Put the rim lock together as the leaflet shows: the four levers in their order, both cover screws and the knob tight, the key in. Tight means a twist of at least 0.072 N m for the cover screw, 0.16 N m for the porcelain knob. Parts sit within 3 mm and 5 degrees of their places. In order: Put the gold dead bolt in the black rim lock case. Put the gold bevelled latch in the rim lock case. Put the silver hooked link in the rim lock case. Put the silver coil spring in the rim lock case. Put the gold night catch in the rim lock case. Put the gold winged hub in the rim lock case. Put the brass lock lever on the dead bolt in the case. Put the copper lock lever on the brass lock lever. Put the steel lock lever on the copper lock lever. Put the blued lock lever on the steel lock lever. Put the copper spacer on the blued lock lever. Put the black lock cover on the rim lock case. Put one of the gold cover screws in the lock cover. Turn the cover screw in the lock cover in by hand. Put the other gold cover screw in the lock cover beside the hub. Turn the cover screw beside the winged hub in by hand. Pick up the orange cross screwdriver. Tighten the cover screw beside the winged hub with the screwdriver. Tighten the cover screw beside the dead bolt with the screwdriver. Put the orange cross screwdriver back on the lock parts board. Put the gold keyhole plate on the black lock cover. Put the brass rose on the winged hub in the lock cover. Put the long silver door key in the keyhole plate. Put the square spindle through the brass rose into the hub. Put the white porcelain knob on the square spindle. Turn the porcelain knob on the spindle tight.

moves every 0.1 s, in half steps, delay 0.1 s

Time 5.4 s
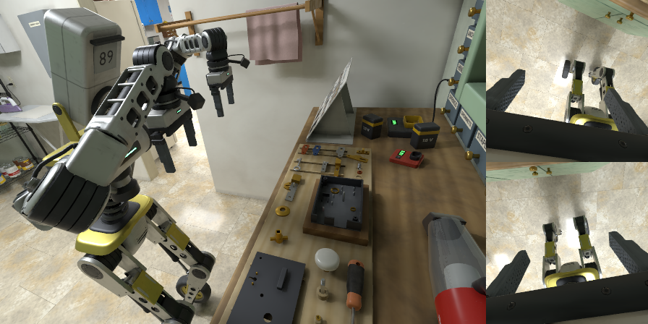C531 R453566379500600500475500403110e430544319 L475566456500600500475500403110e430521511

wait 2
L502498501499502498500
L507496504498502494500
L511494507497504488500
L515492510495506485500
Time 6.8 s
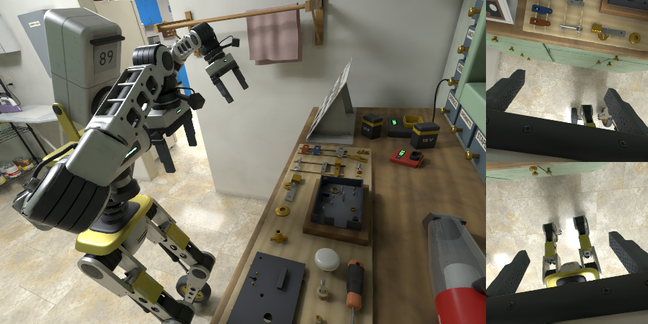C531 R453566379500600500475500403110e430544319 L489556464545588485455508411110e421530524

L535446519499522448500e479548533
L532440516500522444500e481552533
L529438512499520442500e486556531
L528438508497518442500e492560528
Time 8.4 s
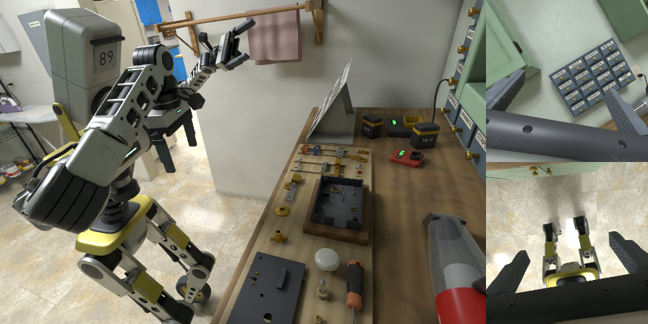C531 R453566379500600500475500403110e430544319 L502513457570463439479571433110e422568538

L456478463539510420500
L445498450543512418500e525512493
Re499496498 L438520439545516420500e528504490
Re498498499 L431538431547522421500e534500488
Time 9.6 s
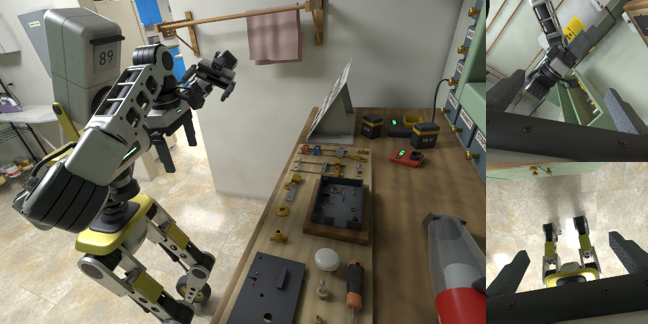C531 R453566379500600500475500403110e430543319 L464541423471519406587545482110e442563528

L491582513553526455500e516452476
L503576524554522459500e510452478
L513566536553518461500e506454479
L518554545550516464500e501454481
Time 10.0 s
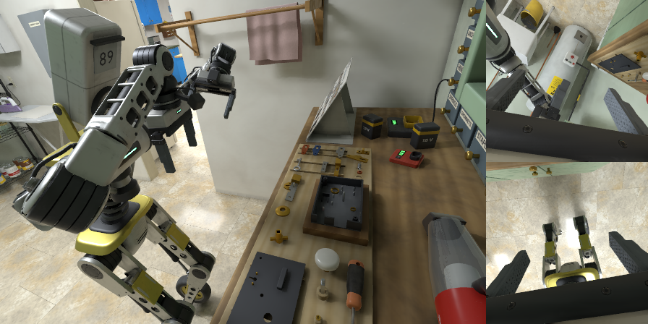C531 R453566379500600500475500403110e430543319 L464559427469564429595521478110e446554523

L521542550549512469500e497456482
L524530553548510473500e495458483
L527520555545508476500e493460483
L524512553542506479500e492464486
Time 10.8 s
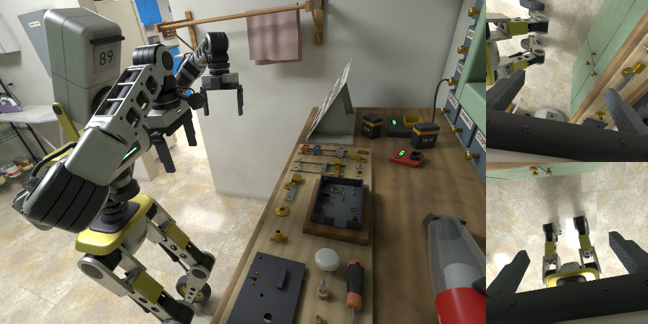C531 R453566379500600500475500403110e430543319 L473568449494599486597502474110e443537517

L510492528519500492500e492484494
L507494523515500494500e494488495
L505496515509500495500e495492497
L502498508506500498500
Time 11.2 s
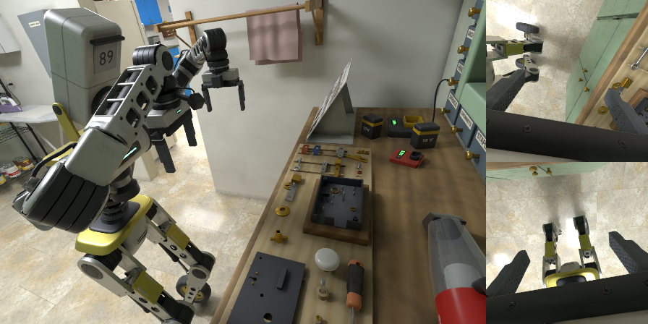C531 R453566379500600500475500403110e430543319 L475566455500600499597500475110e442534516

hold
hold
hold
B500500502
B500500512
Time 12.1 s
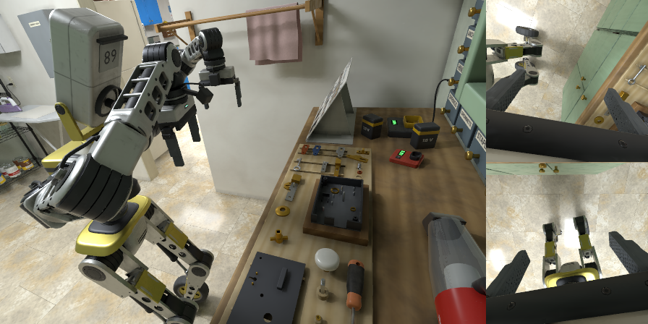C531 R456566387500600500484500401110e437543323 L471566466500600500599500484110e433533520

B500500567
L500500502 B500500566
B500500561
B500500552
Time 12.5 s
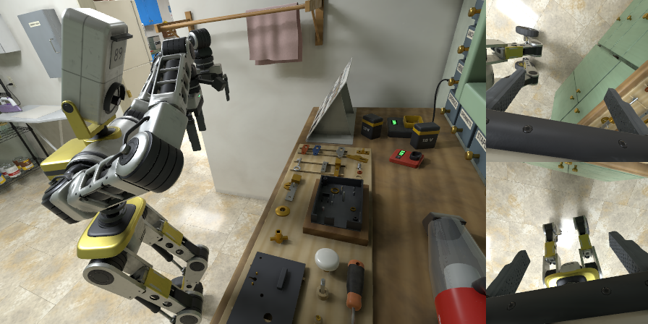C531 R461566404500600500505500400110e454543337 L459566484500600500600500504110e411533530

L500500498 B500500540
B500500524
hold
R500500498 L502500496
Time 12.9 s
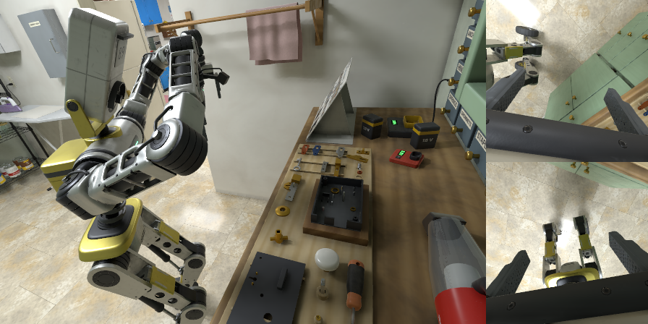C531 R461566413500600500515500401110e463543348 L451566492500600500599500515110e397533533

hold
hold
L500500502
hold
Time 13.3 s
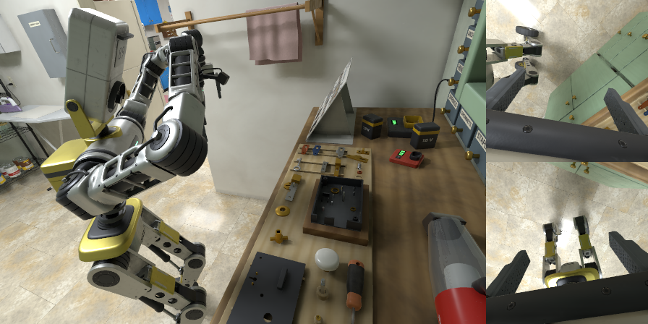C531 R461566412500600500515500401110e463543348 L452566491500600500599500514110e397533533

hold
hold
B505500500
B516500500
B530500500
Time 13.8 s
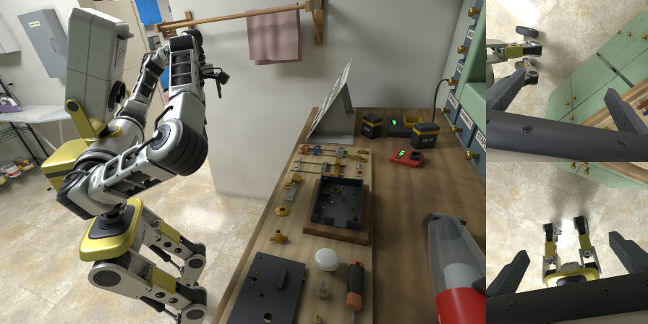C531 R462565412500600500515500401110e464543348 L453566492500600500599500514110e398533533

B543500500
B552500501
B558500501
B560500500
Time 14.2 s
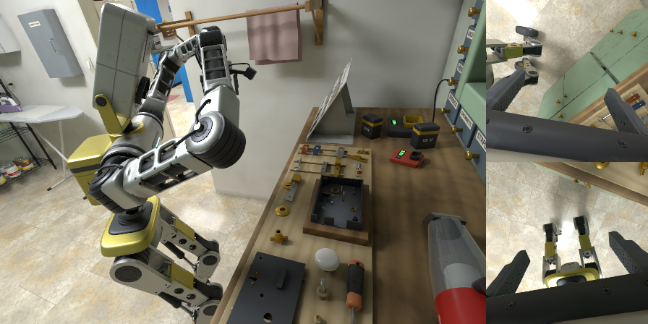C531 R482566415500600500515500401110e481543350 L472566495500600500599500515110e414533536

B558500500
B553500500
B544500501
B532500501
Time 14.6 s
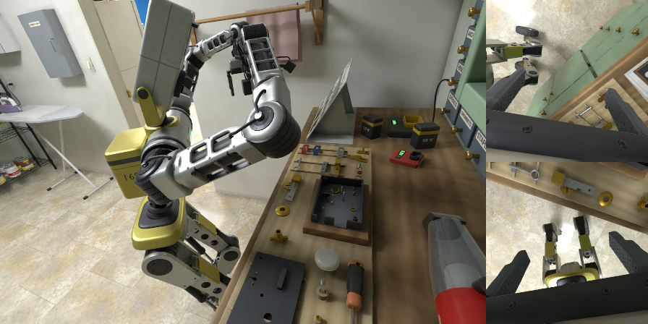C531 R507566419500600500515500401110e506543354 L497566499500600500599500515110e439533539

B518500500
B506500497
B499500488
B498500474
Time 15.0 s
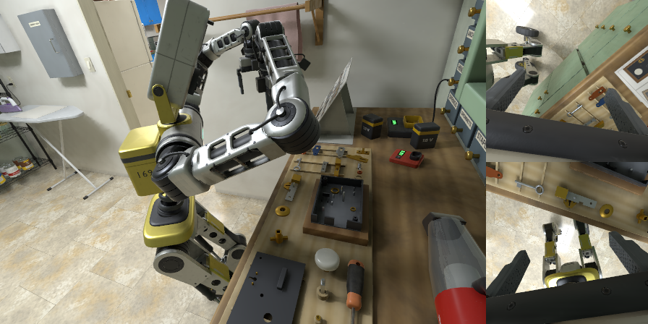C531 R514566420500600500514500401110e516543355 L504566499500600500599500514110e449533541

R500500498 L502500498 B500500459
B501500446
L502500498 B501500437
R500500498 B500500431
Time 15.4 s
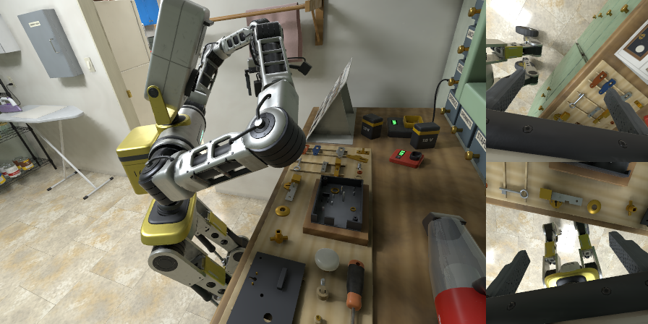C531 R512566408500600500501500400110e507543346 L514566488500600500600500501110e462533537

B500500429
B500500431
B501500437
B500500446
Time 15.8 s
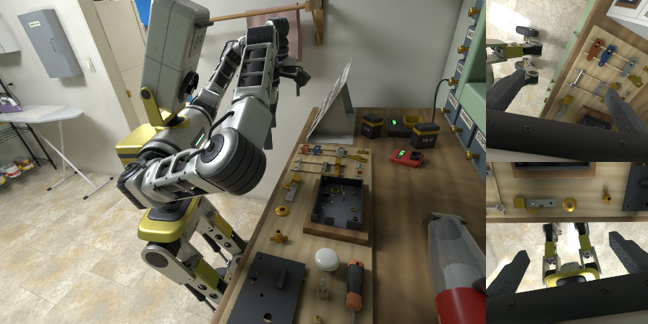C531 R507566390500600500479500402110e488543331 L525566468500600500598500479110e486533527

B500500458
B500500472
B500500487
R501500504 L499500503
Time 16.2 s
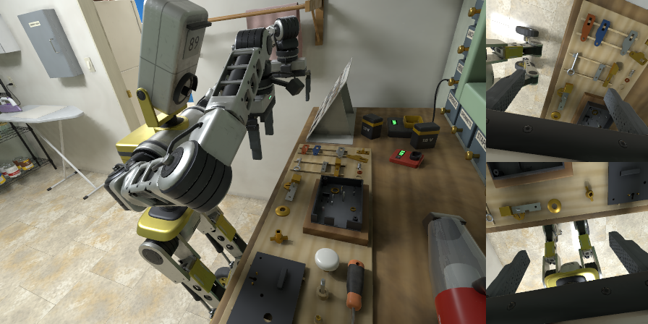C531 R502566381500600500468500405110e476543323 L530566457500600500595500468110e499533519

L499500503
hold
hold
hold
E498508
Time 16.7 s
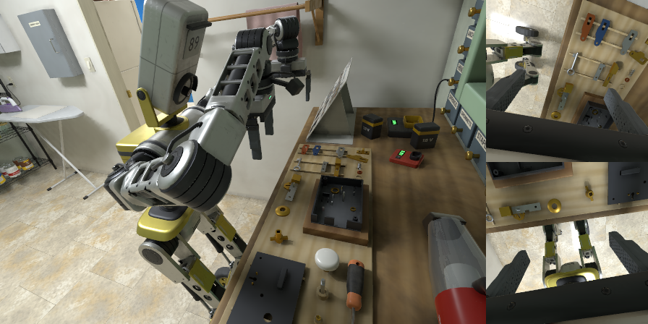C531 R503566382500600500469500405110e475543324 L530566457500600500595500468110e499533519

E496519
E495524
hold
hold
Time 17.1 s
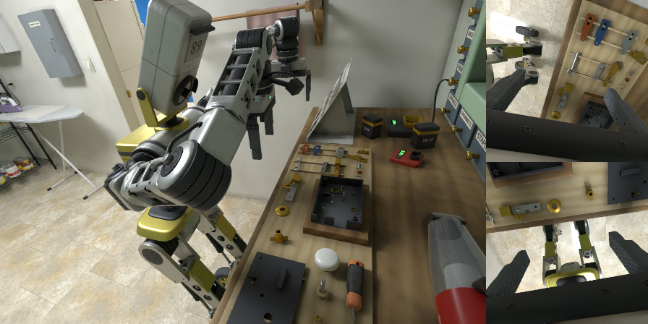C531 R503566382500600500469500405110e475543323 L530566457500600500595500468110e499533519

hold
hold
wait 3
R488514485500504500500e476492477 L498512484501500502500
R472532466500510500500e449486453 L499526464501502504500
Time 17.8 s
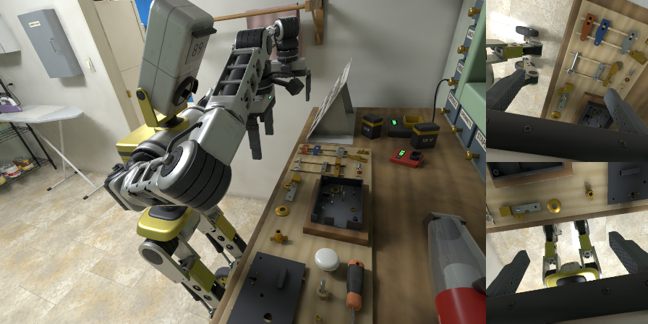C531 R503566382500600500469500405110e475543323 L530566457500600500595500468110e499533519

R448556439500520500500e416488428 L495546433503504507500
R433576421500526500460e402514414 L494566408504506509460
R436586424501524502460e414542422 L495578393504506511460
R450584442501518502460 L494582391503506512460
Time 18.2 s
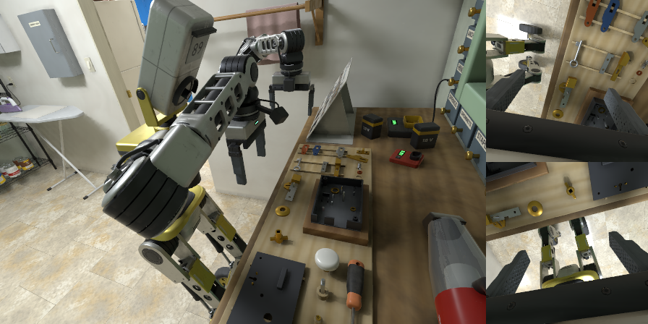C531 R492577370501600500456500410107e459543309 L529576444495600503594505466104e506530509

R473562470500510500460 L496584407502504510469
R490538491500504500462 L497584426501504508500
R499518498 L500584455e530520452
R500506500 L499584481
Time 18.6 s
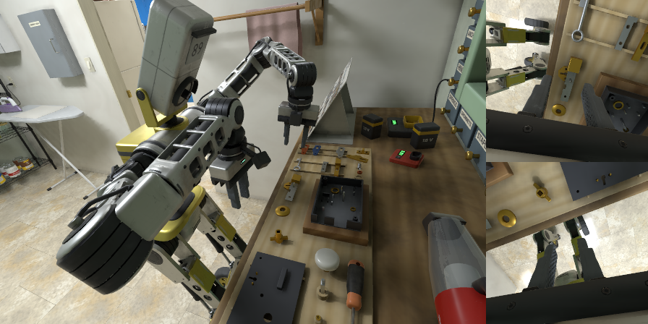C531 R485591362500600500448501414029e450551301 L528594423487599506592514463043e517532490

L499580496
L501572502
L503554501500500500500
L500534500
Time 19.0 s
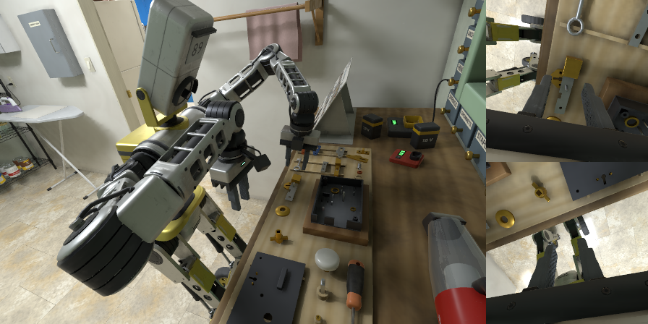C531 R485592362500600500448500414029e450552301 L527610421487599506592514462043e521537486

L500516500
L500504500
hold
hold
L500506500
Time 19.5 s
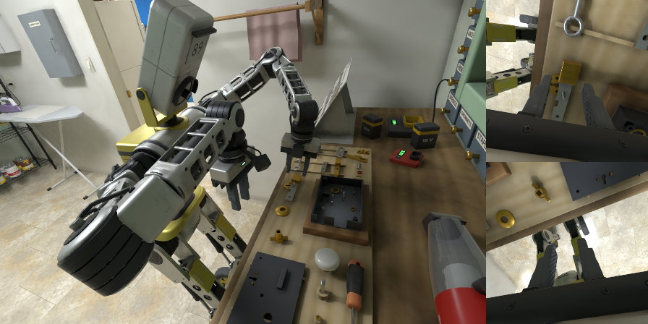C531 R485592362500600500448500414029e450552301 L528616421487599506592514462043e522539485

L498514501500502500500
L498526501
L498534501e505508491
L498530501
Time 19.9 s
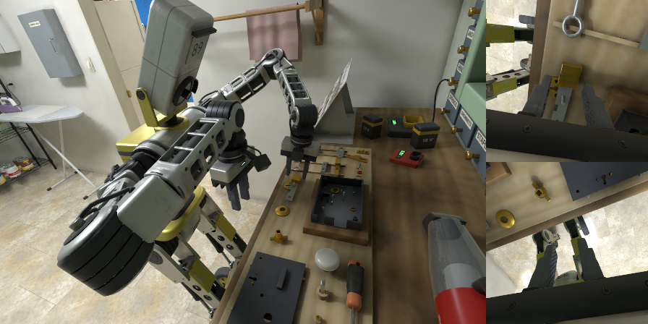C531 R485592362500600500448500414029e450551301 L527620421487599506591514462043e523541485

L500518500
L500508500
hold
L500500500
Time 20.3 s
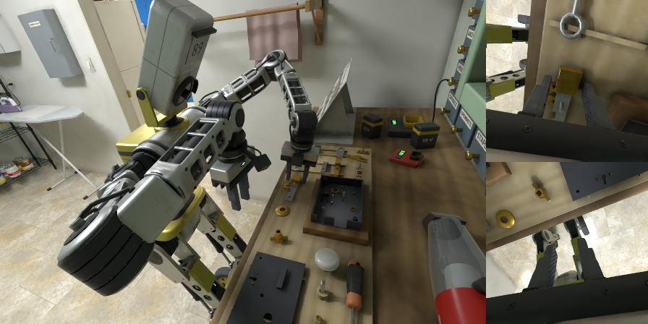C531 R485592362500600500448500414029e450552301 L527624421487599506591514462043e524542484

L500500500500500500460
L500500500500500500460
L500500500500500500463
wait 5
L500480496500496500500
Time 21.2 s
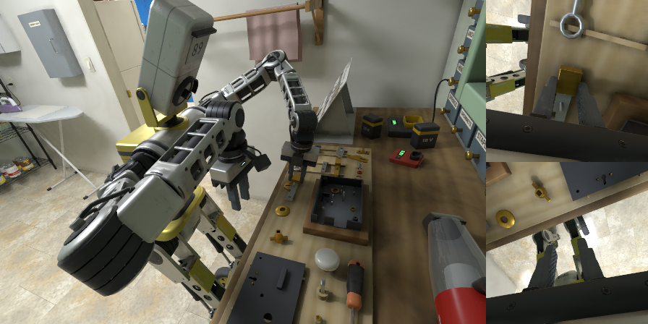C531 R485592362500600500448500414029e450552301 L527624421487599506591514462027e524542484

L504458488499486498500
L508430471499458496500
L513414456499432498500
L519430443499414498500e478456466
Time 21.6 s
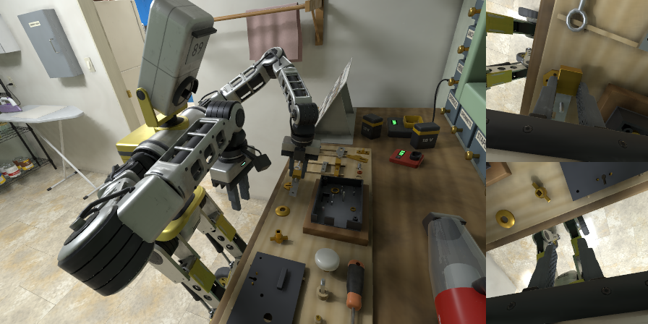C531 R485592362500600500448500414029e450552301 L528616418487599503596513476027e522538483

L521460438500404496500
L520484436502402495500
L523494437502400495500
L523498437502400495500e481476434
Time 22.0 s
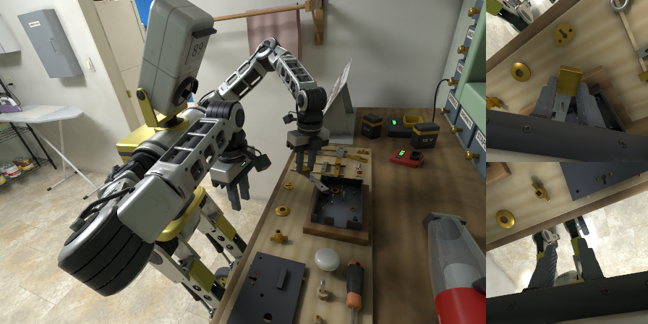C531 R485592362500600500448500414029e450552301 L532605405490599496589510543027e518530474

L523498437502400495500e485488435
L521500438503400497500e490500437
L522500440504400499500e495512438
L522500442504400499500e494518436
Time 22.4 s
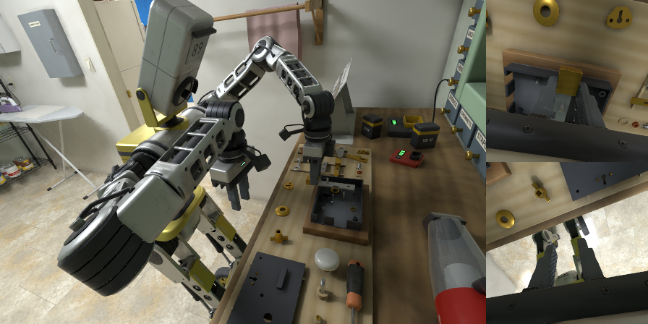C531 R485592362500600500448500414029e450552301 L537605391497600494535507593027e515528459

L520500441504400499500e496524435
L520500441504400500500e495532433
L519498439503400501500e500544434
L520500441503402501500e504558438
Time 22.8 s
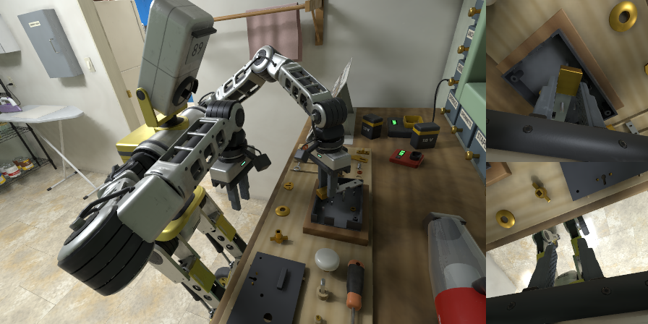C531 R485592362500600500448500414029e450552301 L542605378501600497461503592027e514534445

L519500445503408501500e501566437
L514508458503428501500e494556446
L509512473501454502500e492538464
L506508487500478500500e496520484
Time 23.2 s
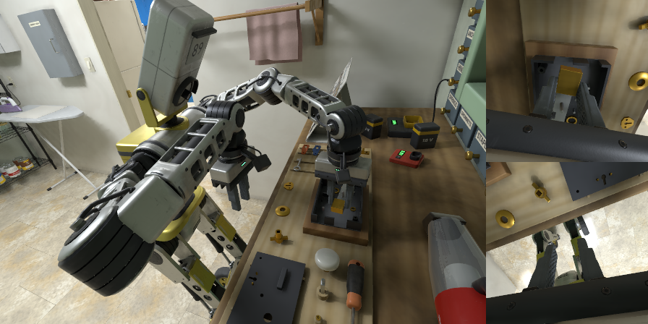C531 R485592362500600500448500414029e450552301 L545606367500600501413500549027e514547431

L501502497500492500500
hold
L500498500
hold
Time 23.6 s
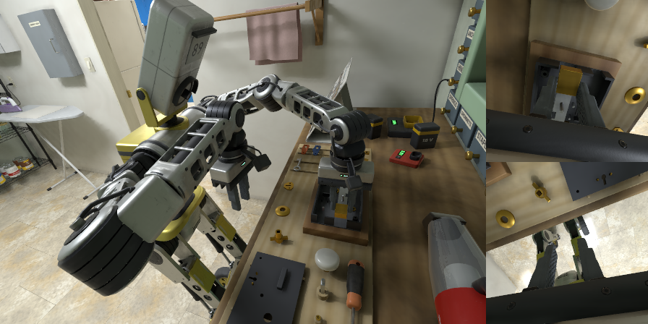C531 R485592362500600500448500414029e450552301 L545607365500600500408500539027e513549429

L501504497496500500500
L501508497493498503500
L500504500
L500500500498500501500
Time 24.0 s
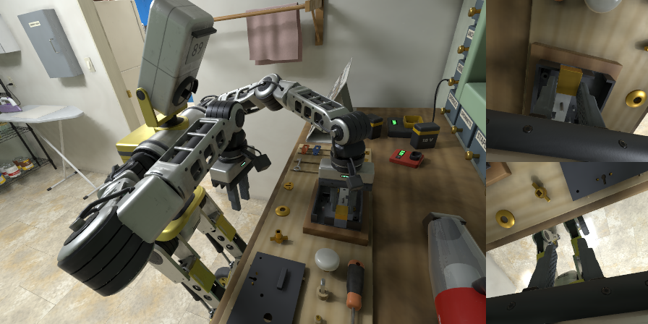C531 R485592362500600500448500414029e450552301 L546608365499600498408500539027e514549430

hold
R500500500
hold
L498500501
L498502501
L500504500
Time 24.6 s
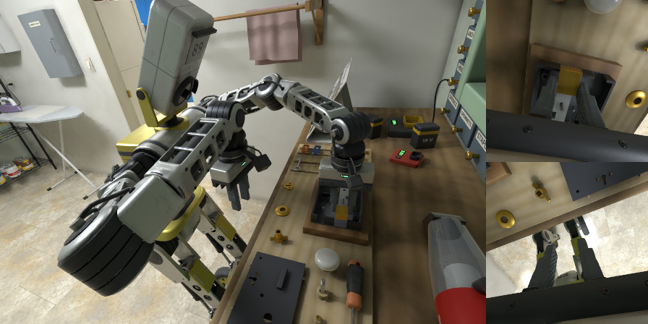C531 R485592362500600500448500414029e450552301 L546609364499600497408500539027e515549431

hold
L500502500
L499500503
L498500501
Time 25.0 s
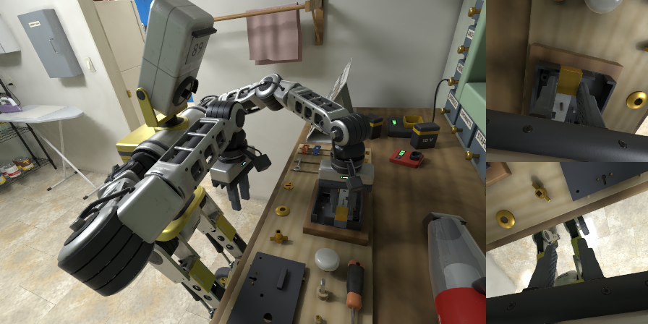C531 R485592362500600500448500414029e450552301 L546609364499600497408500539027e515549431

hold
L499500498
L500502500
L501504502
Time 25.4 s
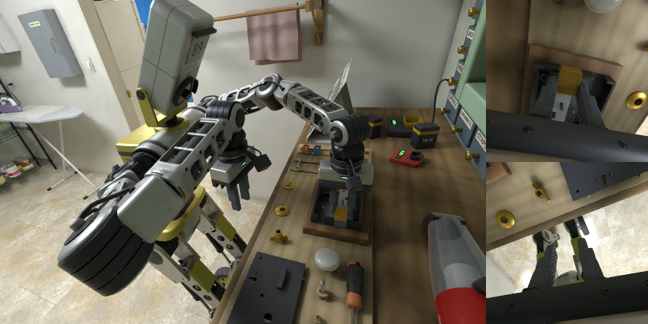C531 R485592362500600500448500414029e450552301 L545610365499600497408500539027e515549431

L501508502
L500508500
L500508500
L500508500
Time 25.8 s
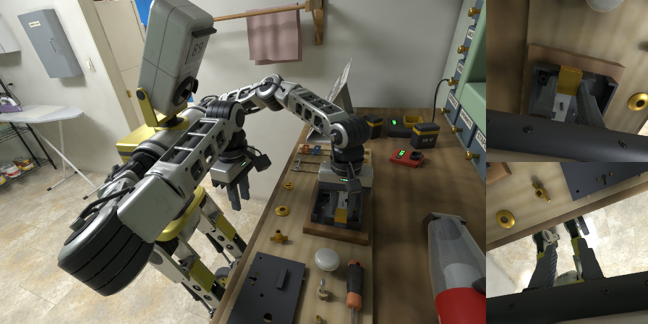C531 R485592362500600500448500414029e450552301 L546611365499600497408500538027e515550431

L500510500
L500510500
L498510501
L498508501
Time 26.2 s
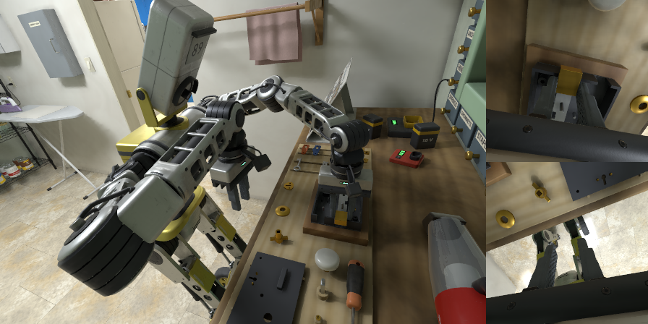C531 R485592362500600500448500414029e450552301 L546613365499600497408500539027e516551431

L500508500
L500508500
L500508500
L500508500
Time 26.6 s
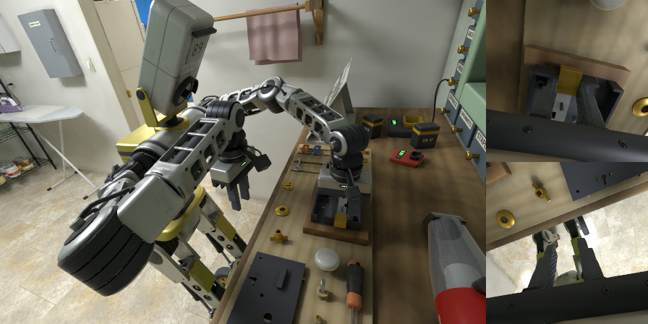C531 R485592362500600500448500414029e450552301 L546616365499600497408500538027e516552431

L500508500
hold
hold
L500500500
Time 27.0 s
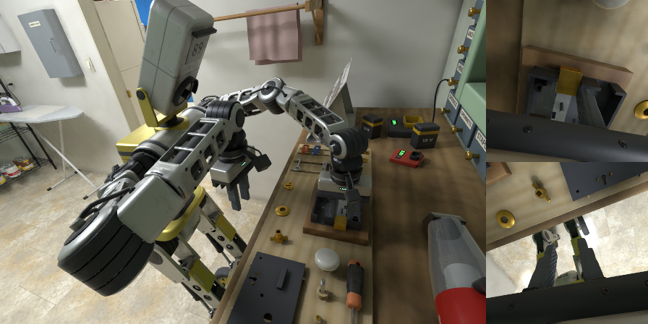C531 R485592362500600500448500414029e450552301 L545617365499600497408500539027e516553431

hold
L500500500500500500514
L500500500500500500503
L500498500
L504484499
L501468502
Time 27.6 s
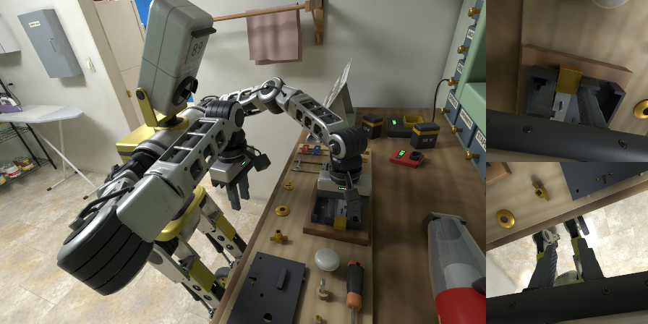C531 R485592362500600500448500414029e450552301 L546617365499600497408500538030e516552431

L502454516
L509456533
L518472562
L526490589502500499503
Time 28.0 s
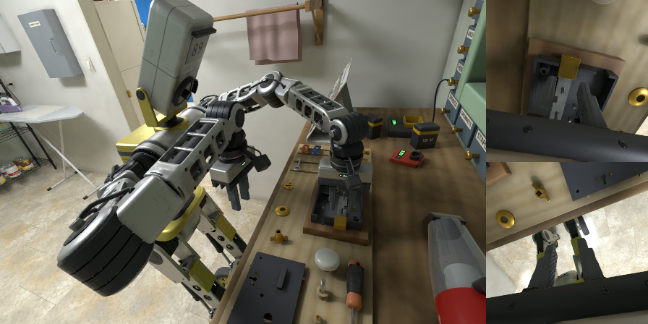C531 R485592362500600500448500414029e450552301 L547609368499600497408500538030e517547435

L531498606
L532500610503500501495
L533500612
L531500612e505482590
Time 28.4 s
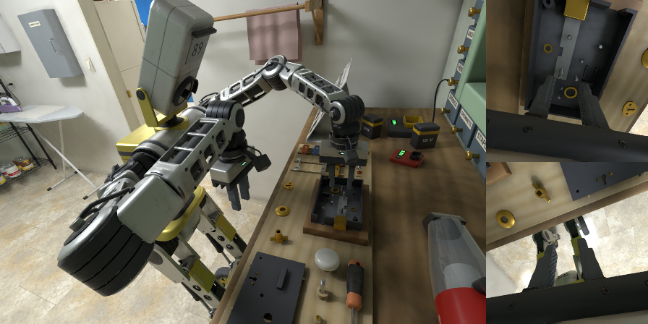C531 R485592362500600500448500414029e450552301 L552607387500600497408501538033e522541455

L531500612502502499500
L532506610
L531524608504500500500e506520586
L529540602e507534579
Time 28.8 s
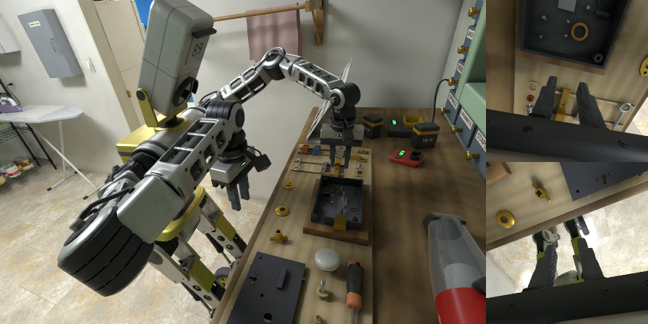C531 R485592362500600500448500414029e450552301 L560608414500600498408500539028e523538475

L522540577e505530556
L514530548e503524535
L506516521e501514519
hold
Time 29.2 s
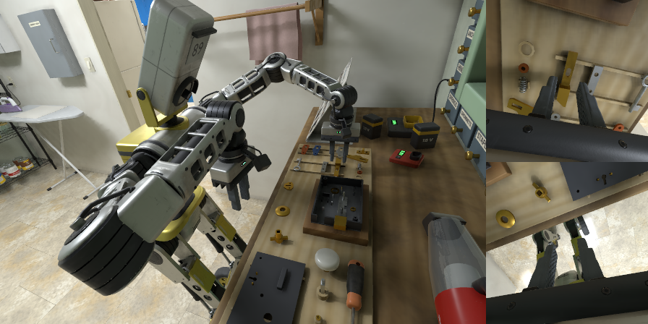C531 R485592362500600500448500414029e450552301 L565616431499600500408500539028e524545488

L500500500
hold
hold
L499506498
L499514498
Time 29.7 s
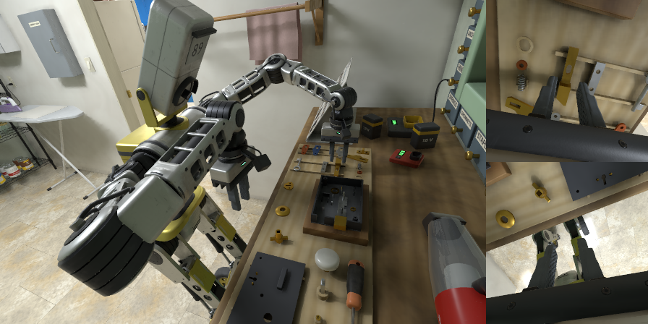C531 R485592362500600500448500414029e450552301 L565617432499600500408499539028e524546489

L499528498
L499536498499500498500
L499530498
L500518500
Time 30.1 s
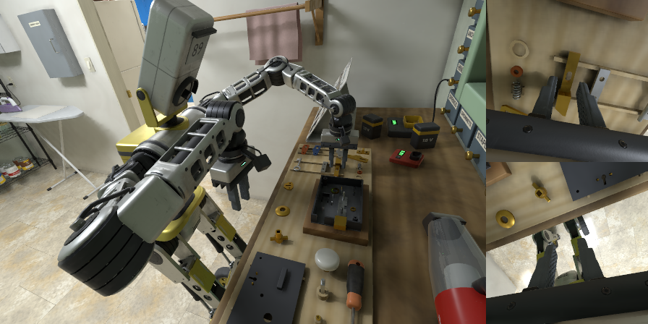C531 R485592362500600500448500414029e450552301 L565623432500600500408500539028e525548489

L501510502
hold
hold
L500500500500500500472
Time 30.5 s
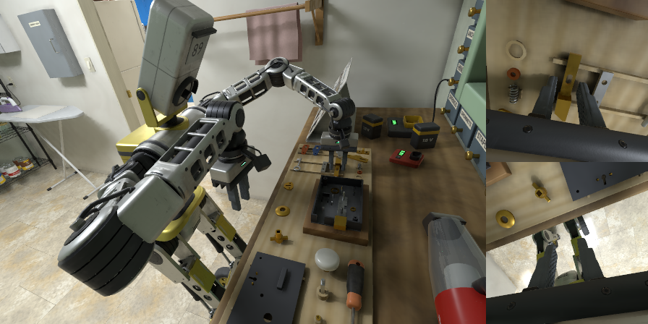C531 R485592362500600500448500414029e450552301 L565625432500600500408500539028e526549489

hold
hold
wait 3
L498480494500508500500
L495458487500520500500
